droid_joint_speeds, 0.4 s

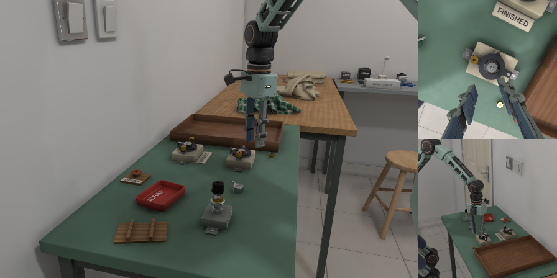R joints 31 40 -9 90 8 50 88, 463 -331 81, 0 1 -100, 76 -65 0, 42. Torso joints 334. Camera 208 522 388, 40 -85 -34, -90 -43 1

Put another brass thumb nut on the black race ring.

[0.34, 0.04, 0.33, -0.03, -0.27, -0.04, -1.42, 0.70, 0.000]
